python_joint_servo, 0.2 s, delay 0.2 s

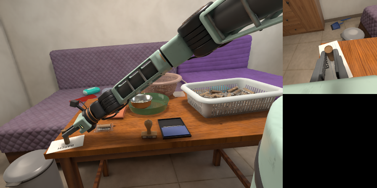R joints -3 100 56 74 20 13 61, 495 547 40, -8 86 -50, 100 9 0, 17. Torso joints 138. Camera -1 241 359, 94 -2 -33, -4 -100 -8
arm.servo_j([-0.054, 1.742, 0.972, 1.294, 0.352, 0.233, 1.063])
arm.gripper.move(0.017)
torso.move(0.138)

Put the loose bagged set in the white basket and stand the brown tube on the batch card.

arm.servo_j([-0.055, 1.742, 0.971, 1.293, 0.352, 0.233, 1.064])
arm.gripper.move(0.053)
